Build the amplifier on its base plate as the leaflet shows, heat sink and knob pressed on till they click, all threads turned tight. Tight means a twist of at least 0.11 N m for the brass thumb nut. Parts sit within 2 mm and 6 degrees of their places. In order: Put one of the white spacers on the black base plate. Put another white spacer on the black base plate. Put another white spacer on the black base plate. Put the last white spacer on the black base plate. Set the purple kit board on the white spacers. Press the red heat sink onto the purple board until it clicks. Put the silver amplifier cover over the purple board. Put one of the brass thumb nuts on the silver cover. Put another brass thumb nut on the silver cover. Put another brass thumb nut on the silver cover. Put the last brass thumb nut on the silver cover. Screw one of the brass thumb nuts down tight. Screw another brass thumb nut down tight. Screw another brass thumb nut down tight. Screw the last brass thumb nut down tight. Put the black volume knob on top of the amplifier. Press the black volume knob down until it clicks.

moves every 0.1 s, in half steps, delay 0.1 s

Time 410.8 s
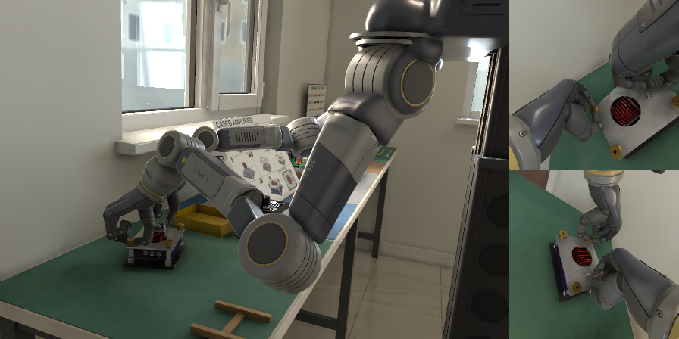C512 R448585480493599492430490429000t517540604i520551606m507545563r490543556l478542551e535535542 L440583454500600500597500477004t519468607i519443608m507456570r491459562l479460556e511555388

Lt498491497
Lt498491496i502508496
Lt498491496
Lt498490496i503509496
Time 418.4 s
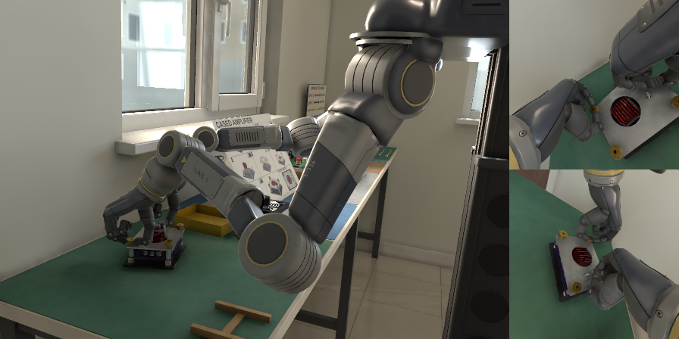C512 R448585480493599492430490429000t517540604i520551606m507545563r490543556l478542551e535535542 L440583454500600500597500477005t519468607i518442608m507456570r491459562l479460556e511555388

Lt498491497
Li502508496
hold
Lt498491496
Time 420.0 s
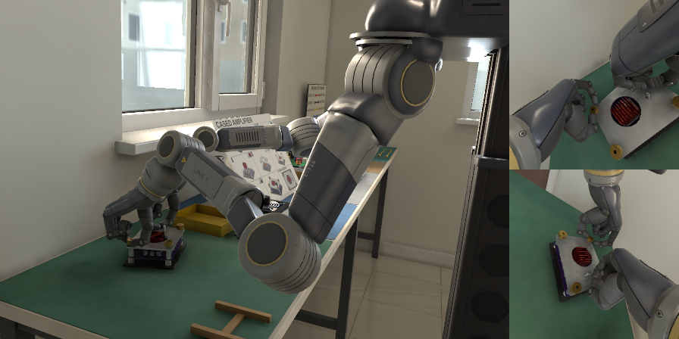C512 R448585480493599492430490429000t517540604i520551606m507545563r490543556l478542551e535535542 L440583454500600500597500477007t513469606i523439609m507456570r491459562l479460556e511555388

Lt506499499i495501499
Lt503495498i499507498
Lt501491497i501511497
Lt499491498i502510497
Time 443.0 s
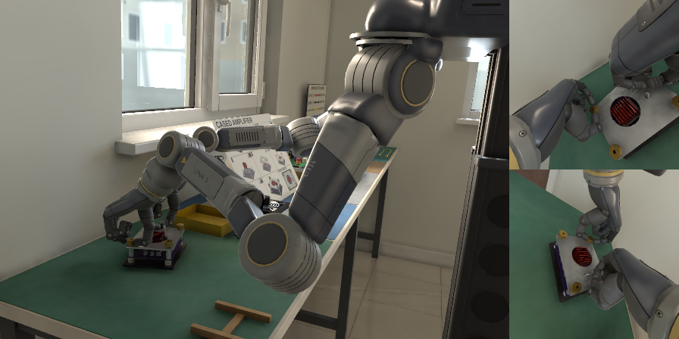C512 R448585480493599492430490429000t517540604i520551606m507545563r490543556l478542551e535535542 L440584455500600500597500477008t518470606i519437607m507456570r490459562l479459557e511555388

Lt501491497i502510497
Lt499491497i501509497
hold
Lt498491497i501508497
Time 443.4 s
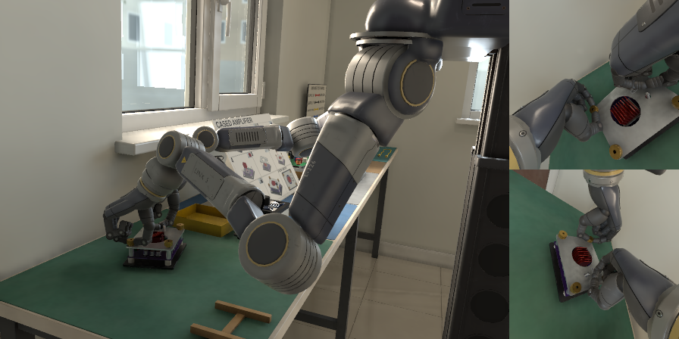C512 R448585480493599492430490429000t517540604i520551606m507545563r490543556l478542551e535535542 L440584455500600500597500477004t518468606i518442607m507456570r490459562l479459557e511555388

Li502508497
Lt498491496i503509496
Lt498490496i503509496
Lt498489496i502509496
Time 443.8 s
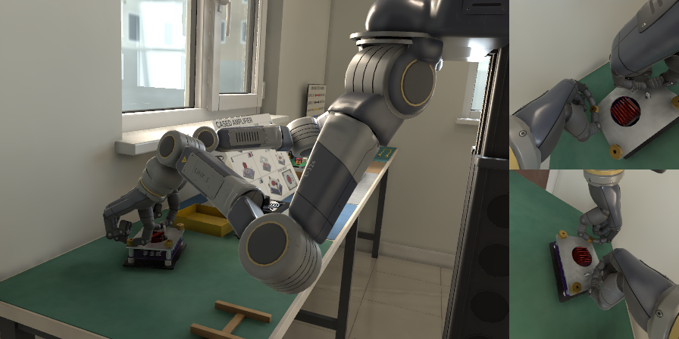C512 R448585480493599492430490429000t517540604i520551606m507545563r490543556l478542551e535535542 L440583454500600500597500477003t515467607i522442608m507456570r490459562l479459557e511555388

Lt499489496i501509496
Lt500489496i500509496
Lt498497499i502502499
Lt497500499i502499500
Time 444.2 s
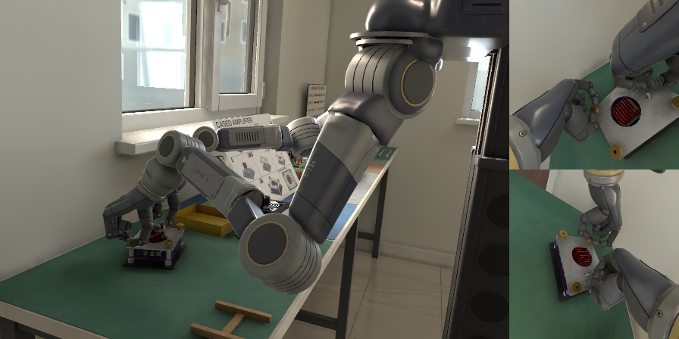C512 R448585480493599492430490429000t517540604i520551606m507545563r490543556l478542551e535535542 L440583454500600500597500477000t510465607i526445607m507456570r490459562l479459557e511555388

Lt496501499i502497500
Lt499502499i501497500
Lt504502500i497496500
Lt509503500i493496500
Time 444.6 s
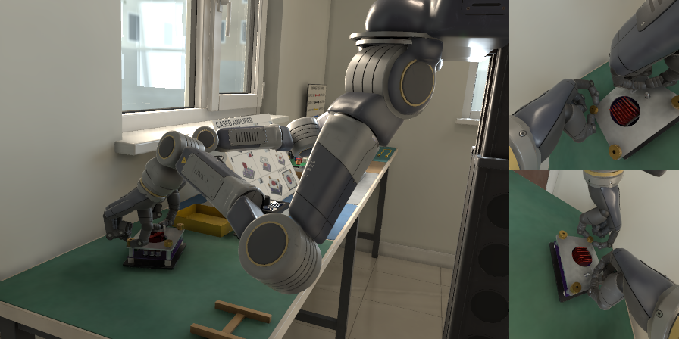C512 R448585480493599492430490429000t517540604i520551606m507545563r490543556l478542551e535535542 L440584455500600500597500477004t508467606i527441607m507456570r490459562l479459557e511555388

Lt511502500i491497500
Li494499500
Lt504497499i498504499
Lt501493498i500509498
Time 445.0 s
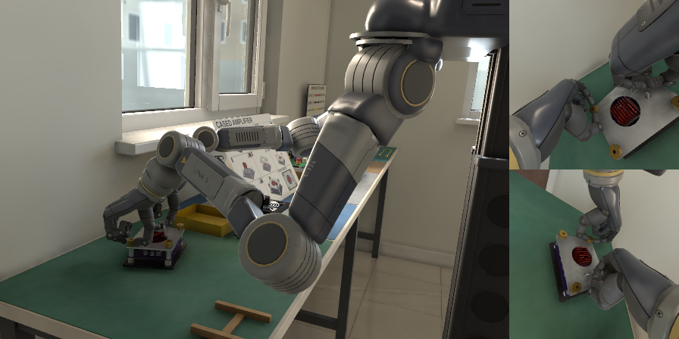C512 R448585480493599492430490429000t517540604i520551606m507545563r490543556l478542551e535535542 L440584455500600500597500477007t519469606i519439607m507456570r490459562l479459557e511555388

Lt500490497i501510497
Lt499491497
Lt499491497i502508496
Lt498491497
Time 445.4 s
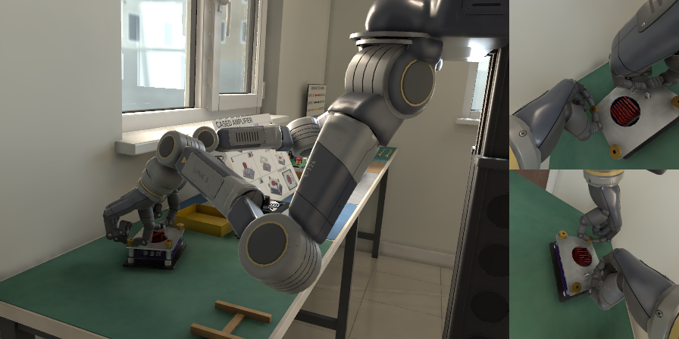C512 R448585480493599492430490429000t517540604i520551606m507545563r490543556l478542551e535535542 L440584455500600500597500477004t518467607i518442608m507456570r490459562l479459557e511555388

Lt498491496
Lt497490496i502509496
Li503509496
Lt498489496
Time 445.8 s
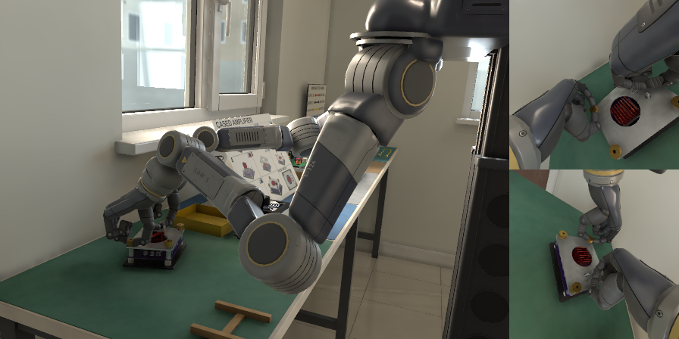C512 R448585480493599492430490429000t517540604i520551606m507545563r490543556l478542551e535535542 L440583455500600500597500477003t514467607i522442608m507456570r490459562l479459557e511555388

Lt499489496i500510496
hold
Lt497499500i503500500
Lt496501499i504497500
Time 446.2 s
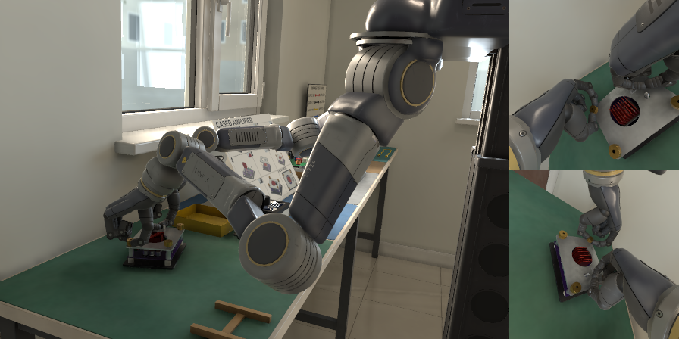C512 R448585480493599492430490429000t517540604i520551606m507545563r490543556l478542551e535535542 L440584455500600500597500477000t510465607i525445608m507456570r490459562l479459557e511555388

hold
Lt501502499i499496500
Lt507503500i494496500
Lt511503500i491496500
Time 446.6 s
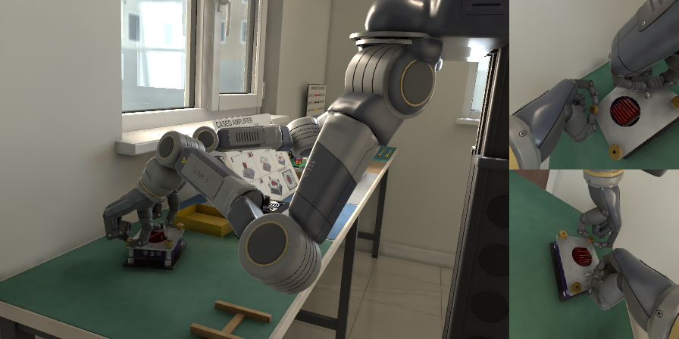C512 R448585480493599492430490429000t517540604i520551606m507545563r490543556l478542551e535535542 L440584455500600500597500477005t510468606i525440608m507456570r490459562l479459557e511555388

Lt509502500i492498500
Lt505498499i496502499
Lt502494498i500507498
Lt501491498i502510497
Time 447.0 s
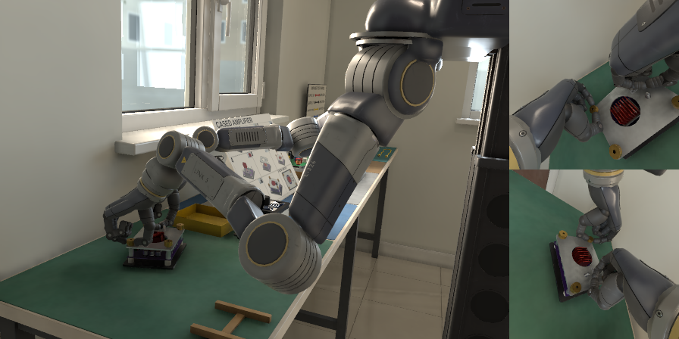C512 R448585480493599492430490429000t517540604i520551606m507545563r490543556l478542551e535535542 L440584455500600500597500477006t518469606i518439607m507456570r490459562l479459557e511555388

Lt499491497i501509497
Li501508497
hold
Lt498491496i502508496
Li503509496
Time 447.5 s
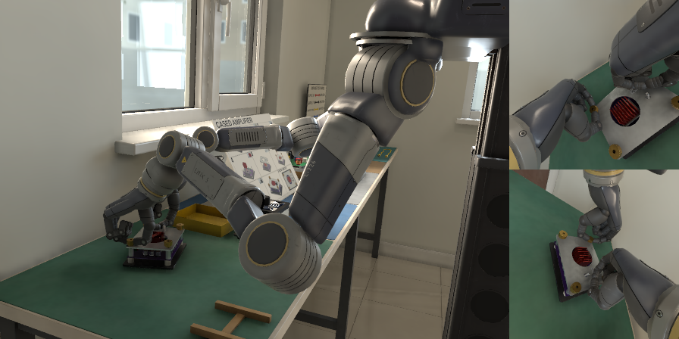C512 R448585480493599492430490429000t517540604i520551606m507545563r490543556l478542551e535535542 L440584455500600500597500477004t517467607i519442608m507456570r490459562l479459557e511555388

Lt497490496i503509496
hold
Lt498489497i500509496
Li500509496
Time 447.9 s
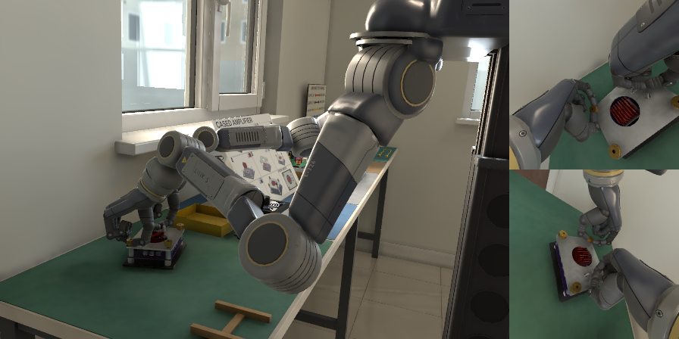C512 R448585480493599492430490429000t517540604i520551606m507545563r490543556l478542551e535535542 L440584455500600500597500477002t512466607i523443608m507456570r490459562l479459557e511555388

Lt501492497i500507497
Lt500496498i501503498
Lt496501499i502498499
Li503497500
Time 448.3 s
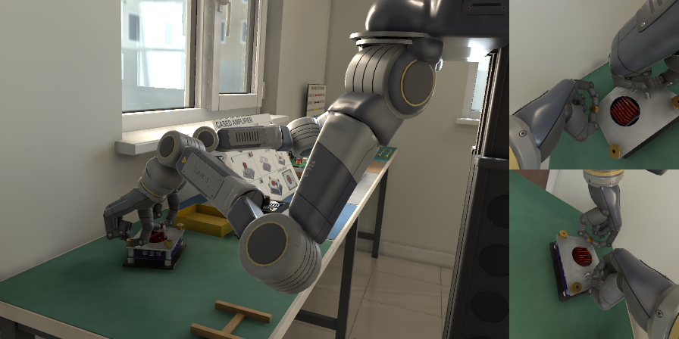C512 R448585480493599492430490429000t517540604i520551606m507545563r490543556l478542551e535535542 L440584455500600500597500477001t510466607i527444607m507456570r490459562l479459557e511555388

Lt499502499i500496500
Lt505503500i496495500
Lt509503500i492496500
Lt509502500i492497500
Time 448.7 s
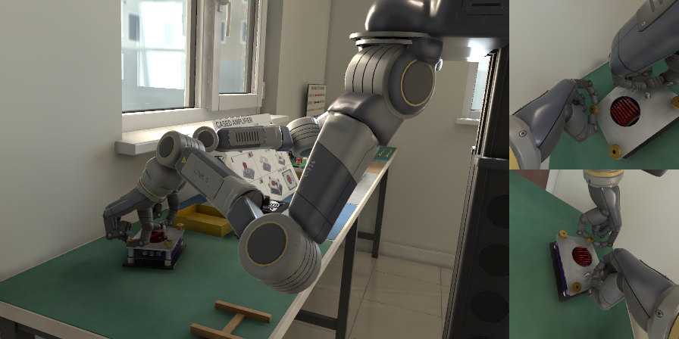C512 R448585480493599492430490429000t517540604i520551606m507545563r490543556l478542551e535535542 L440584455500600500597500477007t513469606i524438607m507456570r490459562l479459557e511555388

Lt498500500i501500500m500500501
Lt500501500i500499500m500500503r500500502l500500501
Lt502501500i497498500m499500504l500500502
Lt504503500i496496500r500500502
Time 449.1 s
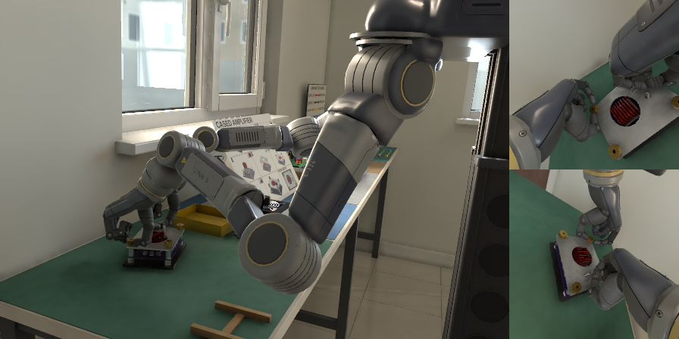C512 R448585480493599492430490429000t517540604i520551606m507545563r490543556l478542551e535535542 L440584455500600500597500477008t514470606i522437607m507456572r490459563l479459557e511555388

Lr500500502l500501501
L500502498500502500500i499498500
Lr500501501l500501501
hold
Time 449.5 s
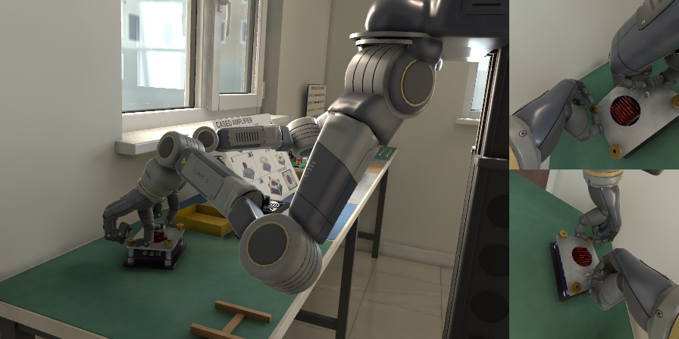C512 R448585480493599492430490429000t517540604i520551606m507545563r490543556l478542551e535535542 L440584454500600500597500476013t517472606i518433607m506456574r490460566l478461559e511555388

hold
Lt500495500i500505500
hold
Li500505500
Lt500502500i500505500
Lt500503500i501505500
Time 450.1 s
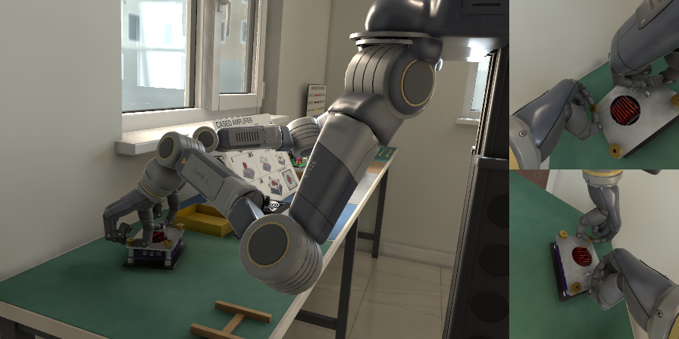C512 R448585480493599492430490429000t517540604i520551606m507545563r490543556l478542551e535535542 L440584454500600500597500476007t517469606i518438608m506456574r490460566l478461559e511555388

Li501505500
Lt501494498i501506497m500500499r500500499l501500499
Lt501485494i502512492m500500497r500500497l501500497
Lt502480490i503517488
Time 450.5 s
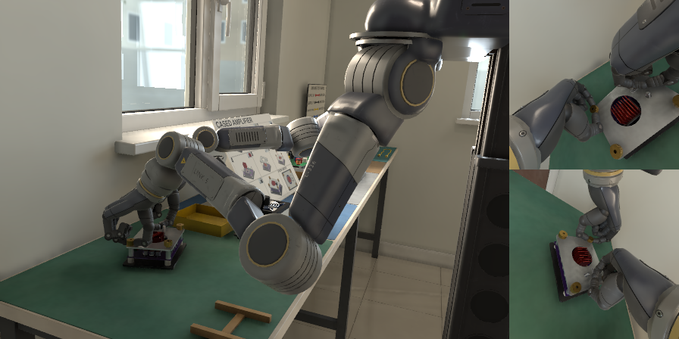C512 R448585480493599492430490429000t517540604i520551606m507545563r490543556l478542551e535535542 L440584454500600500597500477004t518468606i518442607m506456572r490460565l479461558e511555388

Li504516489m500500497r500500497l501500497
Lt503481490i504518489m500500497r500500497
Lm500500497r500500497l500499498
Li504518489m500500497r500500497l500500498
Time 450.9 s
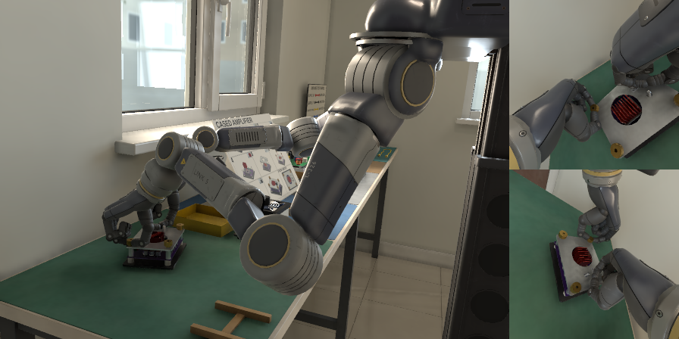C512 R448585480493599492430490429000t517540604i520551606m507545563r490543556l478542551e535535542 L440584454500600500597500477001t516465605i519443607m506456569r490460561l479461555e511555388

Lm500500497l500500498
Lm500500497r500499497l500499498
L501500504500506502500
L501500504500518502500t504482489m500499497l500499498
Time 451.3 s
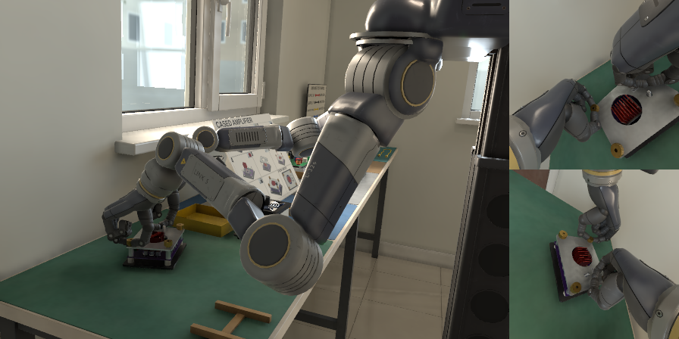C512 R448585480493599492430490429000t517540604i520551606m507545563r490543556l478542551e535535542 L440584454500600500597500475001t516465606i519443607m506456565r490459558l479459552e512555388

L501500506500530500500r499499499l500499499
L501500506500532500500
L503498507500532500500e494484480
L503500507500534500500r500498499
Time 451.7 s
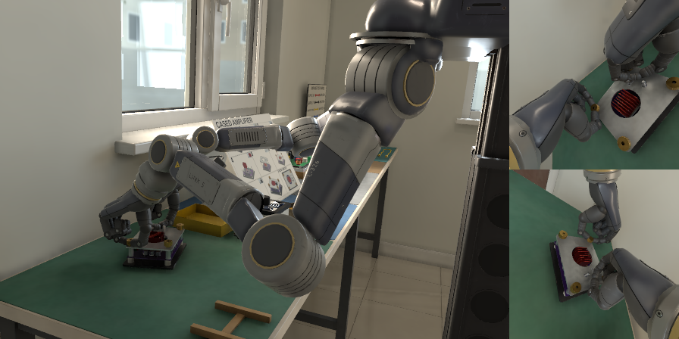C512 R448585480493599492430490429000t517540604i520551606m507545563r490543556l478542551e535535542 L440584454499600500590500457002t518465605i519443607m506455563r490458557l478458551e512554385

L503500507500534500500
L503500507500534500500
L503500507500528500500
hold
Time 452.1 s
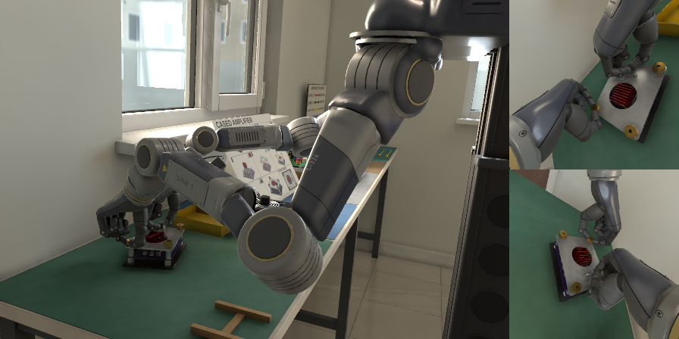C512 R448585480493599492430490429000t517540604i520551606m507545563r490543556l478542551e536535542 L439584454499600500576500435001t518465605i518443607m506455563r490457556l478458551e510550381

hold
L505500507500516498500
L505500507500530498500
L505500507500534500500
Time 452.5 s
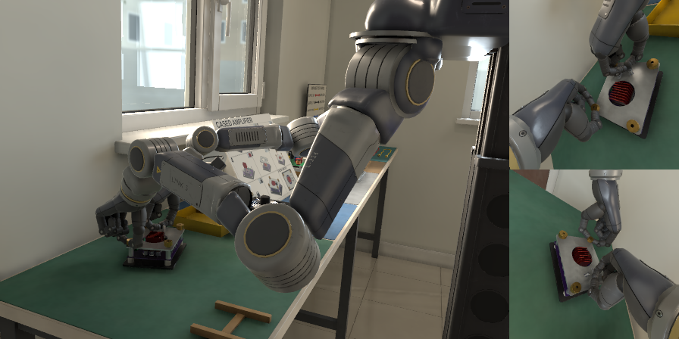C512 R448585480493599492430490429000t517540604i520551606m507545563r490543556l478542551e536534542 L439584454500600500568500427001t518465605i518443607m506455563r490457556l478458551e509549380

L505500507500530500500
L505498507500520500500
hold
hold
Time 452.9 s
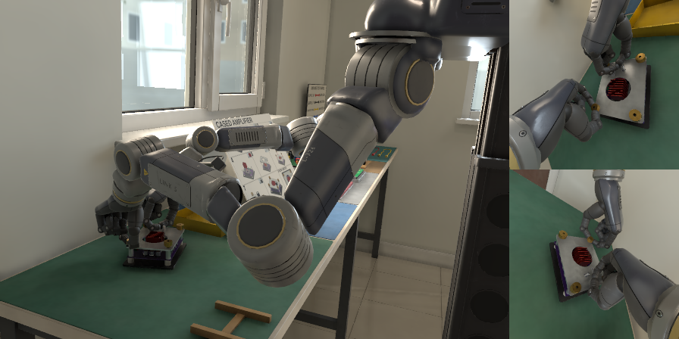C512 R448585480493599492430490429000t517540604i520551606m507545563r490543556l478542551e536535542 L439584454500600500557500418001t519465605i518443607m506455563r490457556l478458551e507547379

L502500502500500500500
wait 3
L500500500500500500500
hold
hold
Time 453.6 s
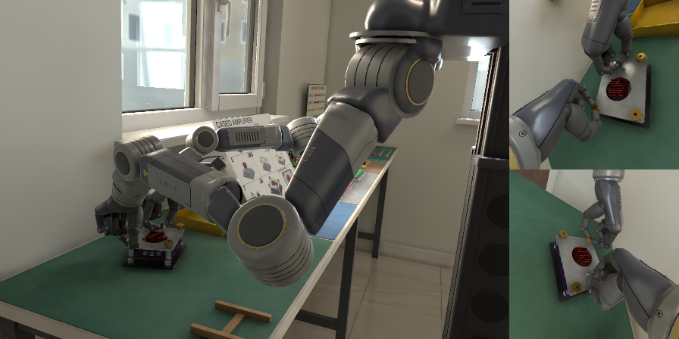C512 R448585480493599492430490429000t517540604i520551606m507545563r490543556l478542551e536535542 L439584454500600500558501418000t519464605i519444607m506455563r490457556l478458551e507547379

hold
L500500500500500500500
hold
Lt500484490
Lt502484491i503514492
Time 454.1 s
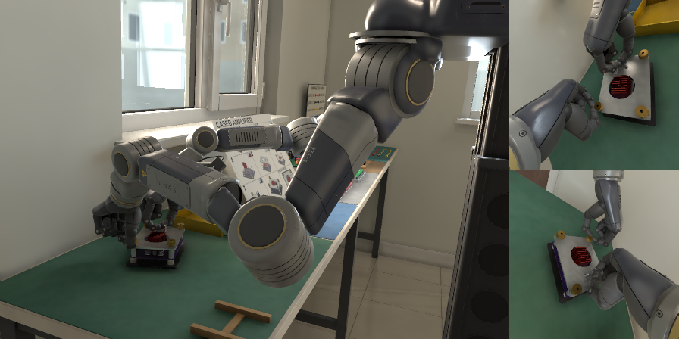C512 R448585480493599492430490429000t518541603i520550605m507545563r490543556l478542551e536535542 L438584453500600501558501419000t518459603i520451603m506455563r490457556l478458551e507547379

Rt501504499i501497499 Lt502486492i503512493
Li503511492
Ri500496499 Lt501492494i502506495m500500502r500501501l500500501
Lt500503499i499493500m500501505r500503504
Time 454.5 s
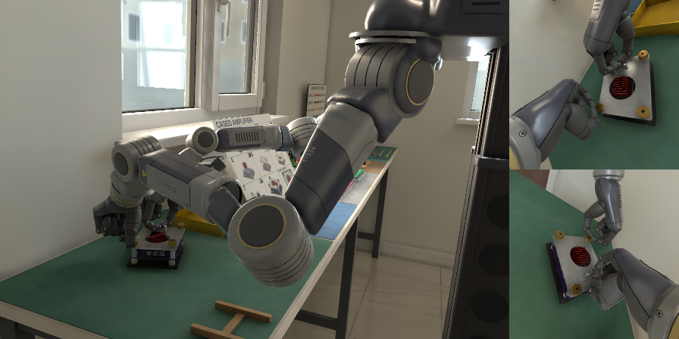C512 R448585481493599492430490429000t518541603i521550605m507545563r490543556l478542551e536535542 L438584453500600501558501419000t518459604i520451604m506455563r490457556l478458551e507547379

R506526501t501505500 Lt500514502i498482503m500501509r500502508l501503505
R504528503 Lt500516504i498481504m500501505r500501505l501502506
Lt500514505m500500502
Lt500505501m500500504r500500502l500500504
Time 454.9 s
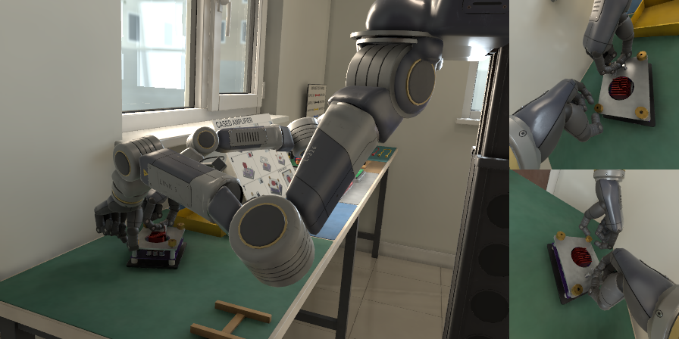C512 R449585480493599492431489429000t517541603i520550605m507545563r490543556l478542551e536535542 L439584454500600500558501418014t517473606i518433608m506456570r490459563l479461557e507547379

Ri501495499 Lt500500499i499500500l500500502
Li500501500r500500502
Lr500500502
L500500500t500499500i500501500
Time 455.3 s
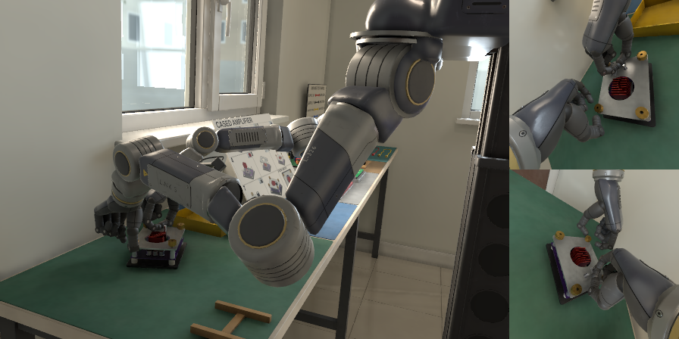C512 R448585481493599492430489429000t518541603i521550605m507545563r490543556l478542551e536535542 L439584454500600500558501418016t517475606i517431608m506456574r490459565l479461559e507547379

L502500500t500499500i500501500
L513500505498492500500
L528498512498478500500t500499500i500501500
L523496509500470500500
L510498502500468500500t500499500i500501500
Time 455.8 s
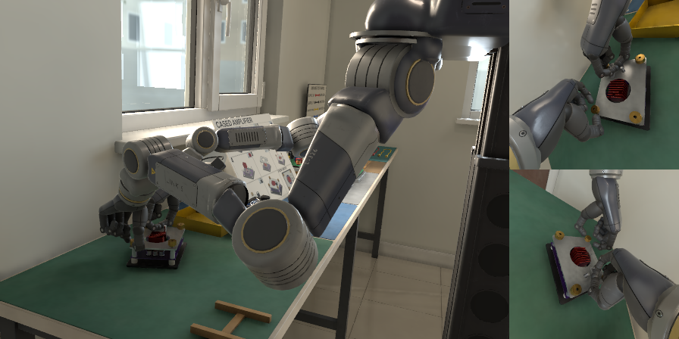C512 R448585481493599492430489429000t518541603i521550605m507545563r490543556l478542551e536535542 L442584455500600500564500423015t517474606i518432608m506456574r490459566l479461559e509549379

L502500500500468500500
L500502502500468500500
R508530502 L500502500500468500500
L500500500500468500500e501508513
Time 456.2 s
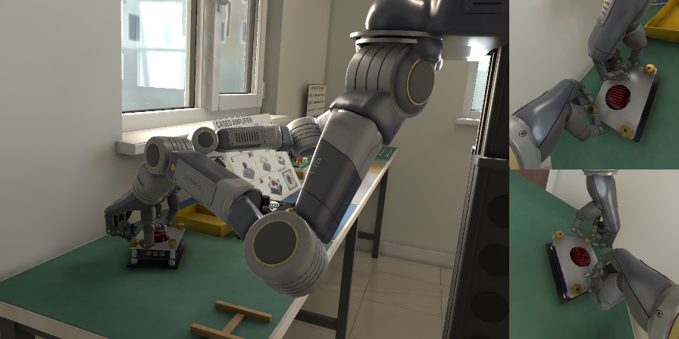C512 R448585481493599492430489429000t518541603i521550605m507545563r490543556l478542551e536535542 L443584455500600500583500444013t517473606i518433608m506456574r490459566l479461559e513554383

L500500500500468500500
L500500500500470500500
L500500500500470500500
L502502500498468500500
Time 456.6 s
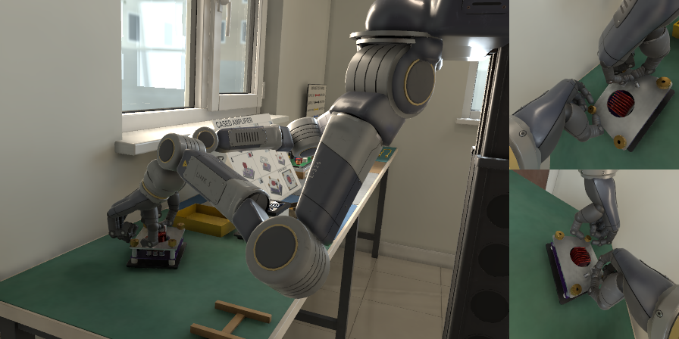C512 R448585481493599492430489429000t518541603i521550605m507545563r490543556l478542551e536535542 L443583455500600500594500466013t517473606i518433608m506456574r490459566l479461559e513556387

L502502498498468500500
L500500498500468500500
L500500500500468500500
L500500500500470500500e486498518
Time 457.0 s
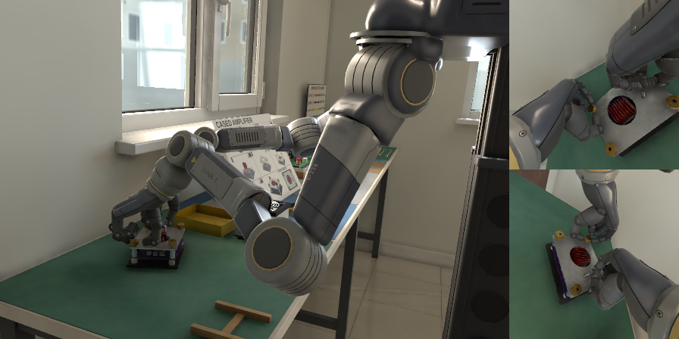C512 R448585481493599492430489429000t518541603i521550605m507545563r490543556l478542551e536535542 L443583455500600500599500487013t517473606i518433608m506456574r490459566l479461559e513557391

L500500500500480500500
hold
hold
hold
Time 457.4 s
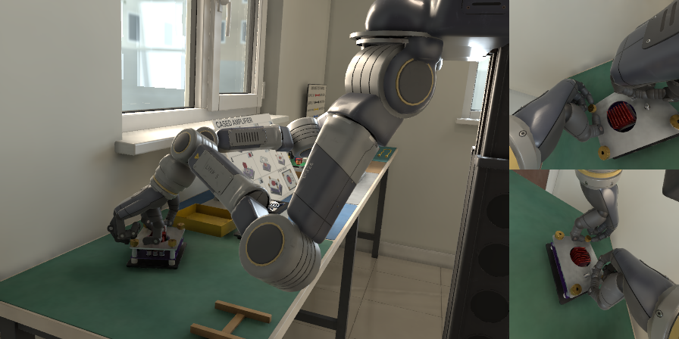C512 R448585481493599492430489429000t518541603i521550605m507545563r490543556l478542551e536535542 L443583455500600500600500503013t517473606i518433608m506456574r490459566l479461559e511557393

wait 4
L498502498
L496502497
L495502497
L495502497
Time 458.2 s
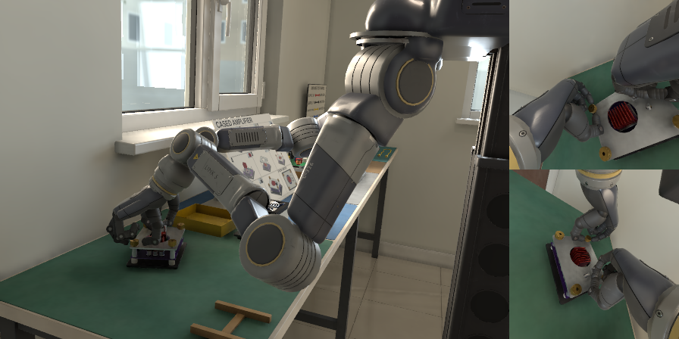C512 R448585481493599492430489429000t518541603i521550605m507545563r490543556l478542551e536535542 L443584455500600500600500502013t517473606i518433608m506456574r490459566l479461559e511557393

hold
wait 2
Lt500496500i500505500
hold
Lt500496500i500505500
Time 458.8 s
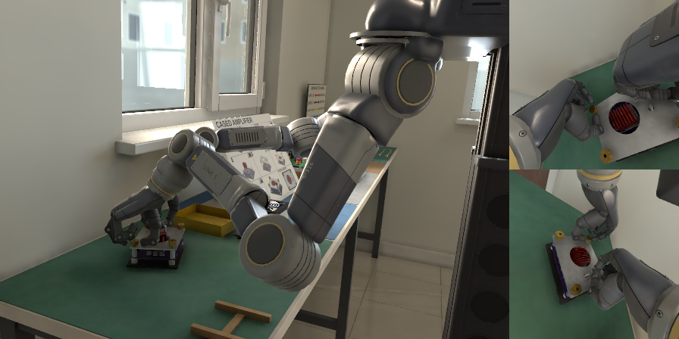C512 R448585481493599492430489429000t518541603i521550605m507545563r490543556l478542551e536535542 L442584454500600500600500502012t517472606i518434608m506456574r490459566l479461559e511557393

Li501505500
Lt500498500i500505500
Lt500503500i500503500
Lt501495497i501507496m500500499r500500499l500500499
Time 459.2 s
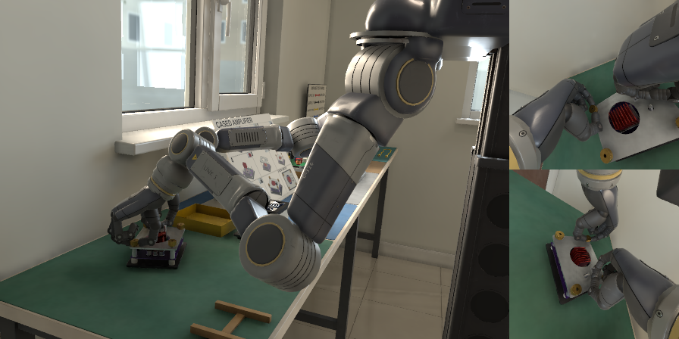C512 R448585481493599492430489429000t518541603i521550605m507545563r490543556l478542551e536535542 L442584454500600500600500502006t517469607i518440609m506456574r490459566l479461559e511557393

Lt502486493i503513491m500500497r500500497l500500497
Lt502481490i504518487m500500497l501500497
Li503517489m500500497r500500497
Lt502482490i503518489m500500497r500500497l501499498
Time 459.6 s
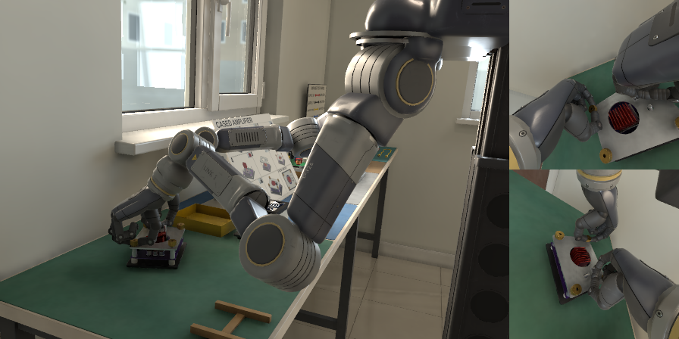C512 R448585481493599492430489429000t518541603i521550605m507545563r490543556l478542551e536535542 L442584454500600500600500502002t518466605i519442607m506456571r490459563l479461557e511557393

Lt502484492i503517491m500500497l501500498
Lt501483491i503518490m500500497r500500497l500500498
Lt501483490i504518488m500500497l500500498
Li504518488m500500497r500499497l500500498
